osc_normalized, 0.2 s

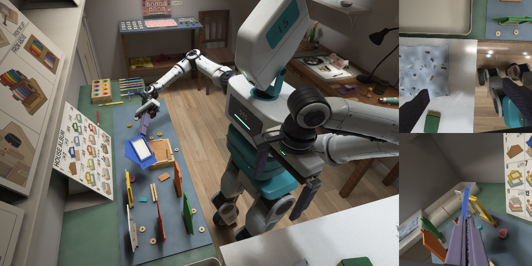R 471 -274 189, 46 87 -19, 59 -46 -67, 2. L 287 334 403, 0 0 -100, 0 -100 0, 128. Base. Camera 634 570 912, -36 -67 -65, -89 45 3

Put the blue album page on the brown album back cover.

[0.003, -0.080, -0.019, 0.152, 0.111, -0.127, 1.00, 0.000, 0.000, 0.000, 0.000, 0.000, 0.000, -1.00, 0.000, 0.000, 0.000]
